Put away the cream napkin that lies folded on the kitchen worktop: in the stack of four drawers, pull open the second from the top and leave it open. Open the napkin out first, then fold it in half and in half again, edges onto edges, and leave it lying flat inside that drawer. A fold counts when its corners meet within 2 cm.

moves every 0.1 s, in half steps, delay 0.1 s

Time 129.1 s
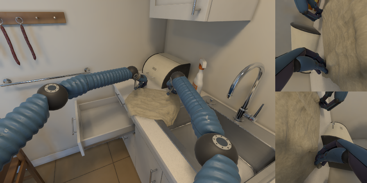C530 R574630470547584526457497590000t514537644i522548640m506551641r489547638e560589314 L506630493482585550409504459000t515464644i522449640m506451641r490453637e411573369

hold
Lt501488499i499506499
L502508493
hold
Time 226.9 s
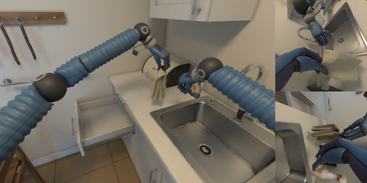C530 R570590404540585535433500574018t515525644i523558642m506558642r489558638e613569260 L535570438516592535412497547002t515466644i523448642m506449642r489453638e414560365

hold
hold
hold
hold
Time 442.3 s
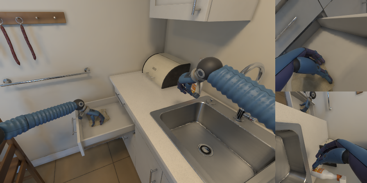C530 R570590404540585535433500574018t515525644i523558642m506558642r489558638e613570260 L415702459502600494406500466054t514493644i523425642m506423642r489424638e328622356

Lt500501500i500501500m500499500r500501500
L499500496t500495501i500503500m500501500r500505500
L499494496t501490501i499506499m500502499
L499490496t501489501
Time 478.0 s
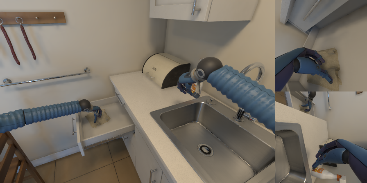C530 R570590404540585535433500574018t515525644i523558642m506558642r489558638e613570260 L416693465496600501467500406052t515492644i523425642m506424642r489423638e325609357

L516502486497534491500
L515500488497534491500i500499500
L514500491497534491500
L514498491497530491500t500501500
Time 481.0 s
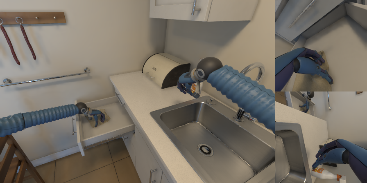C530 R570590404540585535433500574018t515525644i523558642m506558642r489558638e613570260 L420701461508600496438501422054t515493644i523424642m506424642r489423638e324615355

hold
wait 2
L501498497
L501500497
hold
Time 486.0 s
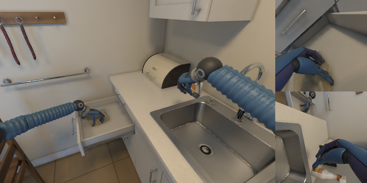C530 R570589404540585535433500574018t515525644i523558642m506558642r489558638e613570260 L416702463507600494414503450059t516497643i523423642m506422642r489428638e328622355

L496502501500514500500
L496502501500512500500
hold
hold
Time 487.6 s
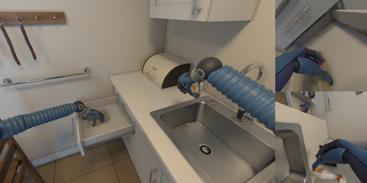C530 R570589404540585535433500574018t515525644i523558642m506558642r489558638e613570260 L416702462507600495421503439060t515496643i523422642m506421642r489420638e325619355

L504502494500484500500
L506502492500484500500t501500500
L506502494500486500500
L504502494500486500500
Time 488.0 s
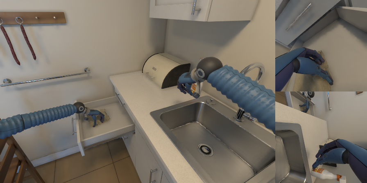C530 R570589404540585535433500574018t515525644i523558642m506558642r489558638e613570260 L417702462508600496428503431059t515495643i523422642m506421642r489420638e324617354

L504502494501486497500
Lm500499500
L501502496500496500500t501500500
hold
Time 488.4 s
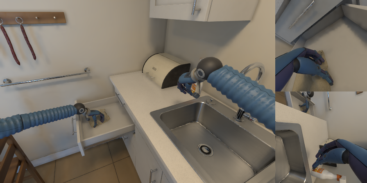C530 R570589404540585535433500574018t515525644i523558642m506558642r489558638e613570260 L418702461509600497434504425060t515496643i523422642m506421642r489420638e323616354

hold
hold
L501502497502498499500t500499500i500501500m500501500r500502500
L501502497500496500500t500496501i500502500r500505500e511500507
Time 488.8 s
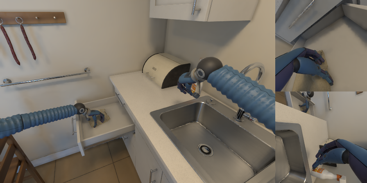C530 R570589404540585535433500574018t515525644i523558642m506558642r489558638e613570260 L418702461509600497435503424060t515496643i523422642m506421642r489420638e323616354

L502502499500496500500t500492502i500504500m500502500r500506500
L504502501500496500500t500488502i500506499m500503499
L504502501500494500500t501488502
L504502499502490499500t501489501i499504499m500503499r500502500
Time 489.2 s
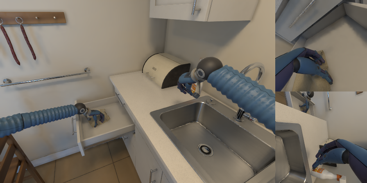C530 R570589404540585535433500574018t515525644i523558642m506558642r489558638e613570260 L419702462509600497437503423051t514492644i523427642m506424641r489426638e324615355

L504502499502490499500t501490501i499504500m500504500r500504500
L506504500500490500500t501491501i500504500m500504500r500504500
L506504500500490500500t500491501i500504500m500504500r500505500
L506502500500490500500t500491501i500504500m500504500r500504500
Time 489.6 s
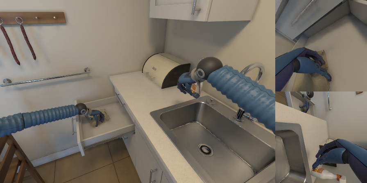C530 R570589404540585535433500574018t515525644i523558642m506558642r489558638e613570260 L420702462508600497443502418040t515485645i522432641m506428641r489430638e324614355

L506502500502490499500t501491501i500504500m500504500r500504500
L506502500502490499500t501491500i500504499m500504500r500503500
L506502498502490499500t501492500i500503499m500504500r500504500
L506504498500490500500t501494500i500502500r500504500
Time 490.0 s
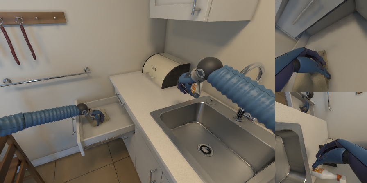C530 R570590404540585535433500574018t515525644i523558642m506558642r489558638e613570260 L421702463509600498449503414028t515478645i522437641m506433641r489435638e325614356

L504502499t500497500i500502501m500503500r500505500
Lt500499500m500502501
Lm500502501r500503500
Lr500503500
Lt501499500m500502500
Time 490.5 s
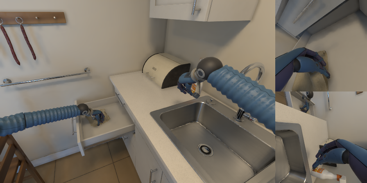C530 R570589404540585535433500574018t515525644i523558642m506558642r489558638e613570260 L421702463509600498451502413024t514477644i522439641m506438642r489442638e326613356

Lt501500500m500501500
hold
Lr500501500
hold
L499502496500508500500t500501500r500498500
L497502497500514500500t500502500i501499501m500499501r500495500
L497502499502516499500i501498501r500494500e510506503
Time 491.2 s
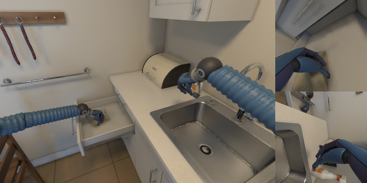C530 R570589404540585535433500574018t515525644i523558642m506558642r489558638e613570260 L421702463509600498448502414023t515477644i522439641m506439642r489442638e326614356

L497502499502516499500t500503500
L495502498500516500500
L495502498500518500500t499502500m500499500
L496502499500518500500t499502500
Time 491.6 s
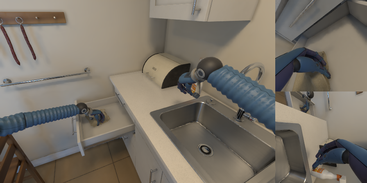C530 R570590404540585535433500574018t515525644i523558642m506558642r489558638e613570260 L421702463508600497439503421026t516479644i523437642m506438642r489437638e326614356

L496502499502516499500
L495502498500516500500
L495502498500516500500t498501500
L496504499500518500500
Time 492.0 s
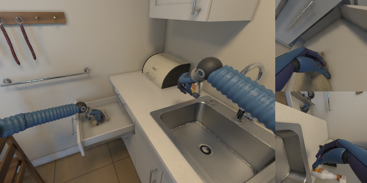C530 R570589404540585535433500574018t515525644i523558642m506558642r489558638e613570260 L420702463508600496430503429028t516480644i523437642m506437642r489437638e326616356

L496502499500516500500
hold
Lt498500500
hold
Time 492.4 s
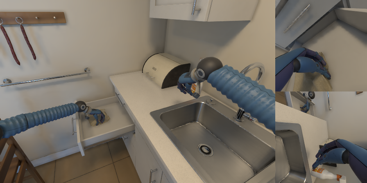C530 R570589404540585535433500574018t515525644i523558642m506558642r489558638e613570260 L420702463508600495424503435028t515480644i523437642m506437642r489437638e327618356

hold
L497502499502506499500r500499500
L497502499502512499500e515512506
L496504499500514500500
L496502499500514500500m500499500
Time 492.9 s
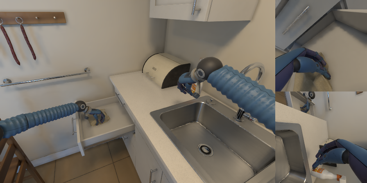C530 R570590404540585535433500574018t515525644i523558642m506558642r489558638e613570260 L419702464508600495420503439028t515481644i523437642m506437642r489436638e328619356

L497502499500516500500
L497504499500516500500
L496504499500514500500
L496502499500514500500
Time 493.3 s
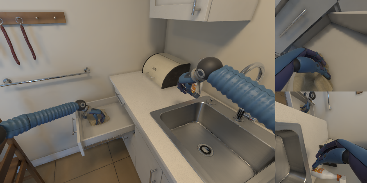C530 R570589404540585535433500574018t515525644i523558642m506558642r489558638e613570260 L419702464507600494414503448029t515481644i523437642m506437642r489436638e330621357

L496502499500514500500
L497504499502514499500
L497502499502512499500
L497502499500512500500
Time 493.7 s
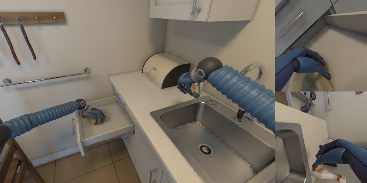C530 R570590404540585535433500574018t515525644i523558642m506558642r489558638e613570260 L418702464507600494410503457029t515481644i523437642m506437642r489436638e332622357

hold
hold
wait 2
L495504498t499502500i500498500m500498500r500498500
hold
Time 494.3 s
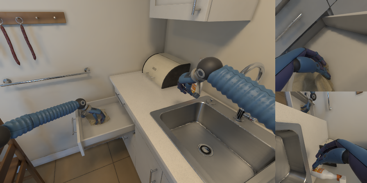C530 R570589404540585535433500574018t515525644i523558642m506558642r489558638e613570260 L418702464506600493408503461029t515481644i523437642m506437642r489436638e333623358

L492502496t499505500i500496500m500495501r500496500
Lt499504500i500499500m500498501r500499500
L492504494500498500500t500507500i500496500m500496500r500496499
Lt500505500i500499500m500498500r500499499
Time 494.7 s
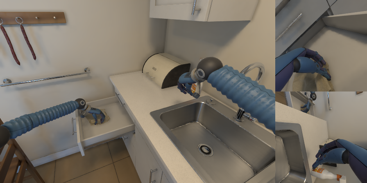C530 R570590404540585535433500574018t515525644i523558642m506558642r489558638e613570260 L418702464506600493408503461034t514483644i523434642m506433642r489433638e333623357

L494504494t500508499i500495500m500495500r500496500
L494504496t500507499m500496500
hold
hold
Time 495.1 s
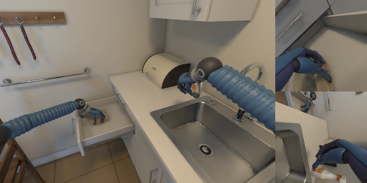C530 R570589404540585535433500574018t515525644i523558642m506558642r489558638e613570260 L417702464506600493408503460046t514490644i523429642m506429642r489429638e332623357

hold
L498502494500498500500t500503500i500501500m500498500
L496502493t500501500i499500500
L496504493500498500500t501502500i500497500m500497500r500497500
L496504495500496500500t501501500i500496500r500496500
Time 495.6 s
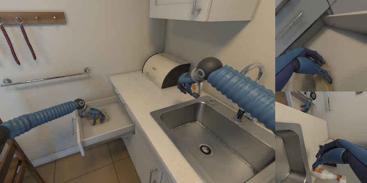C530 R570590404540585535433500574018t515525644i523558642m506558642r489558638e613570260 L416702464506600493409502459049t514492644i523429642m506427642r489429638e331623357

L496502493t501503500i500494500m500496501r500494500e503502501
L496502493499498498500t501502500i500498500m500498501r500497500e502502499
L496504495501496497500t501505499i500496500m500495500r500496500
L496504495t500505499m500495500
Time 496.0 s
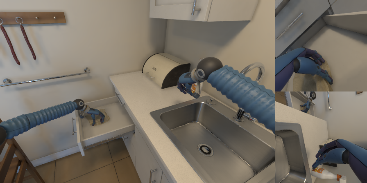C530 R570590404540585535433500574018t515525644i523558642m506558642r489558638e613570260 L416702463506600493410503457055t515494644i523424642m506424642r489423638e330622356

L496504495500498500500m500495500
hold
L499502496t500503500
hold
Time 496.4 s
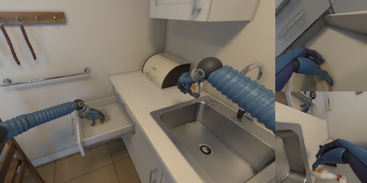C530 R570589404540585535433500574018t515525644i523558642m506558642r489558638e613570260 L415702463506600494410503456061t515497643i523421642m506420642r489421638e329622356

Lt500502500m500499501
Lt500501500i500501500r500501500
Lt500495501i500503499m500501500r500504500
Lt500490502i499506499m500502500r500505500
hold
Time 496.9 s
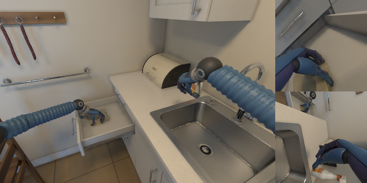C530 R570589404540585535433500574018t515525644i523558642m506558642r489558638e613570260 L415702463506600494410503456061t515498643i523423642m506420642r489423638e329621356

L501502497499500503500t500493501i500502500m500502500
L501500497498500505500m500502500r500502500
L503500497496500508500t500497500r500503500
L502498499495500510500m500502500r500503500
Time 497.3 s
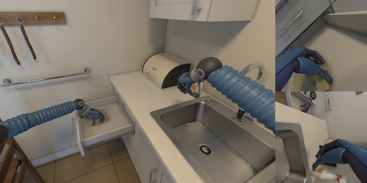C530 R570590404540585535433500574018t515525644i523558642m506558642r489558638e613570260 L415702463504600492410500456053t515492644i523427641m506422641r489427638e330621357

L504496499493500515500i500501501r500503500
L503494497493500515500
L503494497493500515500m500501501r500502500
L500494500494500513500m500501501
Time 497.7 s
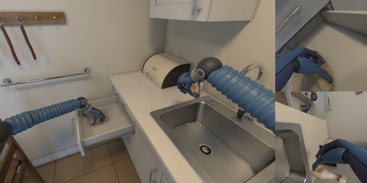C530 R570590404540585535433500574018t515525644i523558642m506558642r489558638e613570260 L415701463495599488411490456050t515491644i523428642m506424641r489430638e334618359

L502494499494500513500r500501500
L501496497495500510500i500501500m500501501r500501500
L501496497
hold
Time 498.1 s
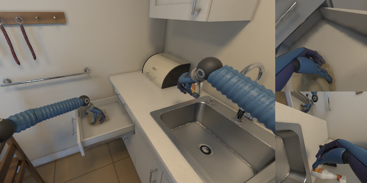C530 R570590404540585535433500574018t515525644i523558642m506558642r489558638e613570260 L415701463488598484412482456049t515491644i523428642m506426642r489431638e338616361

Lr500501500
hold
L499498496501498502500
L501496496500492500500i500499500r500497500
L502494495500486500500i500498500r500494500
L502494495500482500500i500497500r500493500
